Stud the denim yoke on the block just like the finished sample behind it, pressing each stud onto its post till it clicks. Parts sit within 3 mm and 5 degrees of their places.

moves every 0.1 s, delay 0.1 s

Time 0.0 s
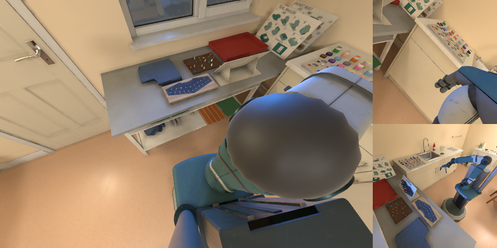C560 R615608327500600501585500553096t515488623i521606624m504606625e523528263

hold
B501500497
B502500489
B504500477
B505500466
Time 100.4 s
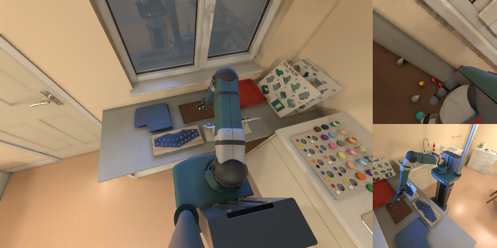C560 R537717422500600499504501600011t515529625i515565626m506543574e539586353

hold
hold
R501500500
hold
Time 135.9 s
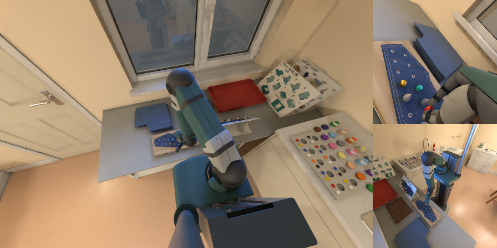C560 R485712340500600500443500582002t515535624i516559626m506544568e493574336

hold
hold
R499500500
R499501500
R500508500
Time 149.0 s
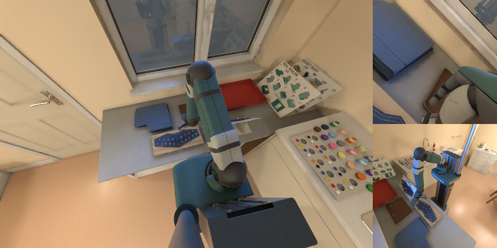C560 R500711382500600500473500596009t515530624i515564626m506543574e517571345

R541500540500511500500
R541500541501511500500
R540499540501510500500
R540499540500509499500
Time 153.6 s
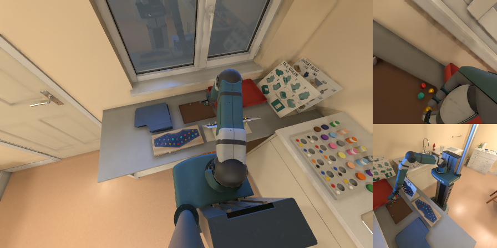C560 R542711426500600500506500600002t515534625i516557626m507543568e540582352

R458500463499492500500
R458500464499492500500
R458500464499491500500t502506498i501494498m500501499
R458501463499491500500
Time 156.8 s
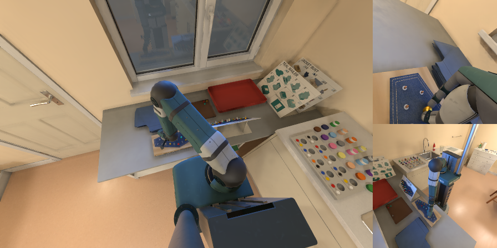C560 R455720349500600499430500571003t516533625i516557626m507544567e481579328

hold
hold
Rt500505499i500496499
Rt500502500i500499500
Rt500499500i500501500
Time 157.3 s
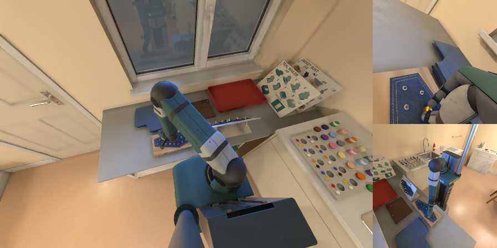C560 R455720349500600499430500571003t516533625i516558626m507544567e481580329

Rt500497500i500503500
Rt500495500i499505500
Rt500494499i499507499m500500502
Rt500498499i500505499
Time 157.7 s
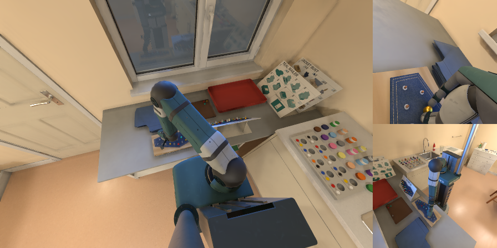C560 R455721349500600499430500571009t515529625i515561626m507544567e481580329

Rt500501500i500502500m500500502
R500498500m500500502
R500489500m500500502
R502480502m500500502
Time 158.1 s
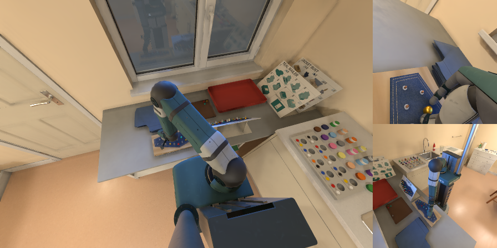C560 R456720349500600499430500571011t516529624i515565626m507544570e481578328

R509477509500503500500m499500502
R517481518500506500500m499500502
R527489530500510500500m500500502
R535496539500513500500m500500502
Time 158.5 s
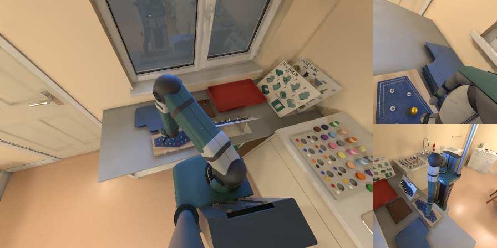C560 R460711354500600500434500576010t516529625i515565626m506544572e488571330

R539499543500514500500
R541500543500514500500
R541500543500514500500
R541500544501513500500
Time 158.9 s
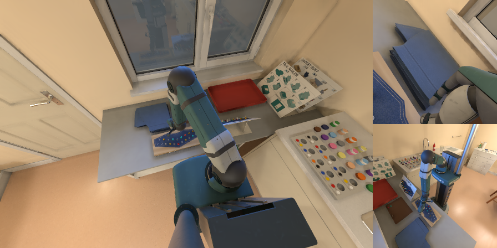C560 R476711371500600499451500587010t516529625i515565626m506544574e501571338

R542500544501512499500
R542500543500512499500
R541500543500512500500
R541500543500511500500
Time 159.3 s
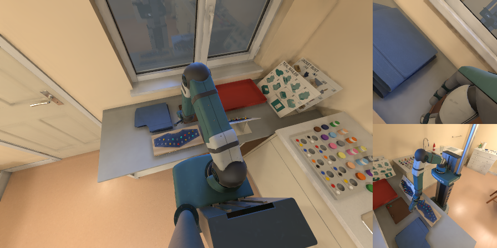C560 R492711389500600499468501595010t516529625i515564626m506544574e513573345

R542500543501511500500
R541499543501510500500
R541499542500509500500
R541500542500509499500
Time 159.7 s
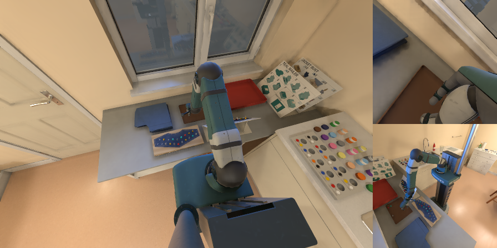C560 R508711407500600500483500599010t516529625i515564626m506544574e524577349

R541500542501508500500
R541500542501508500500
R541499542500508500500
R540499542500507500500
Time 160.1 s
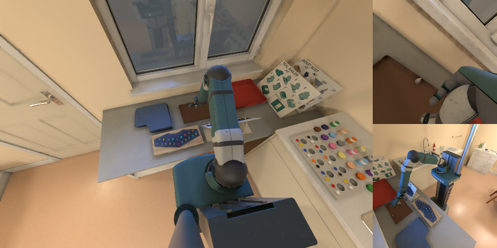C560 R525711425500600499495501600010t516529625i515564626m506544574e533583353

R540500542501507500500
R540502541501506500500
R537508539501505500500
R533514534501505500500
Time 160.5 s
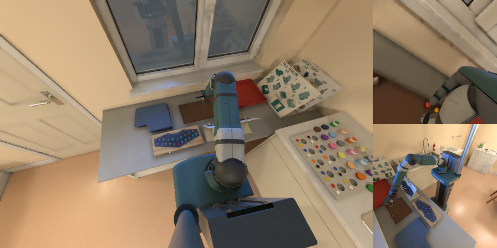C560 R541712443500600499505501600010t516529625i515564626m506544574e541595356

R523517523
R512516512501501500500
R505510504
R502503501501500500500
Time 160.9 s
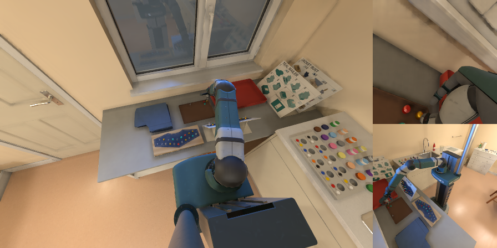C560 R549718451500600499509501600010t516529625i515564626m506544574e544607357

hold
hold
R499508500
R499514500
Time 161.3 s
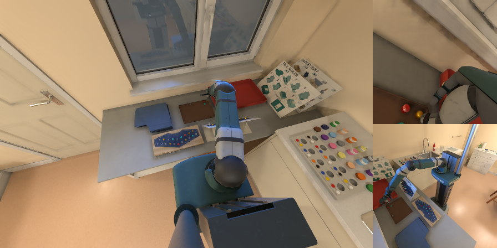C560 R549719451500600500509500600010t516529625i515564626m506544574e544608357

R500515499
R500511499
R500506497
R499502494
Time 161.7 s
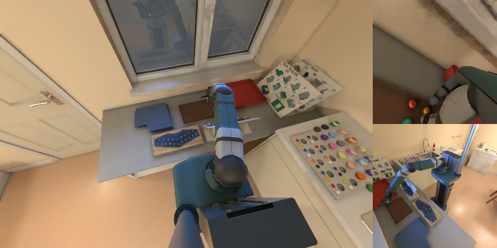C560 R549724451500600500509500600010t516529625i515564626m506544574e544612357

R499500492
R499500491
R500500492
R500500493
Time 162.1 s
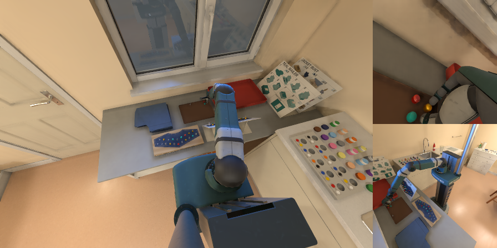C560 R549724447500600500509500600010t516529625i515565626m506544574e544608357

R500500495
Ri500500499
R500500504
R500499508
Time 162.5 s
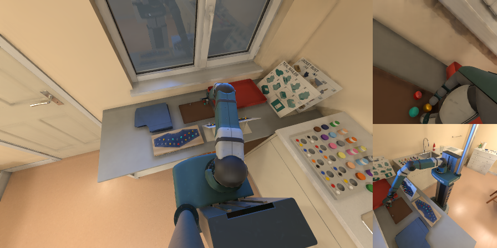C560 R549724447500600500509500600010t516529625i515564625m506544574e544608357

R500499506
hold
hold
R501502500
R501505499t500501500
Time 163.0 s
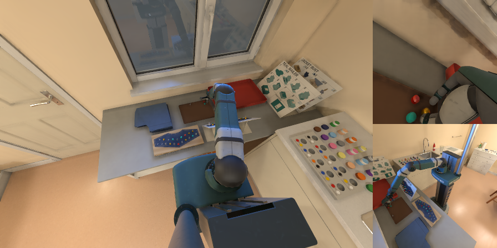C560 R549724448500600500509500600010t516529625i516564625m506544574e544609357

R500507499t500505499i500498500m500499499
R500506500t500501500m500499500
R500504500t500504499
Rt500499500i500502500m500500501
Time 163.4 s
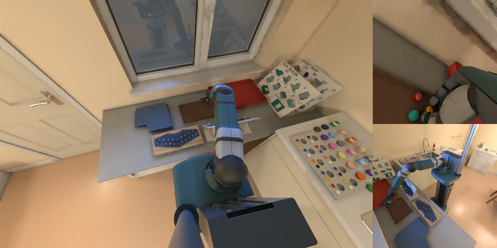C560 R549727448500600500509500600006t516532624i516562625m506543574e544611357

Rt499504500i500497500
hold
hold
Rt499505500i500496500
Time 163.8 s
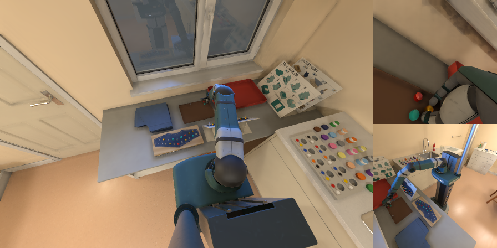C560 R549727448500600500509500600004t515533625i516561625m506543574e544611357

Rt500502500i500501500
Rt500505498i500497499m500500499
Rm500500497
Rt500506498i501495499
Rm500500497
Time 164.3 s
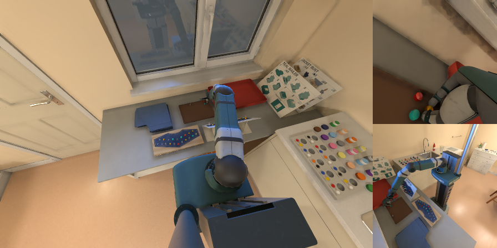C560 R549727448500600500509500600002t515535624i516560625m506544573e544611357

Rm500500497
Rm500500497
R500500500m500500497
R500490500
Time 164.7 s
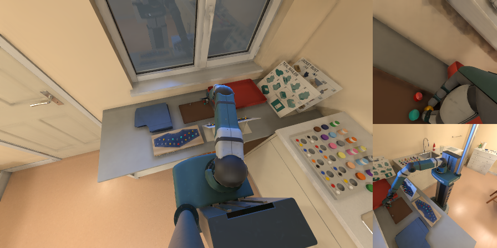C560 R549727448500600500509500600002t515535624i516559625m506544569e544611357

R499479499
R494471495500499500500
R488471488500498500500
R478475478500497500500
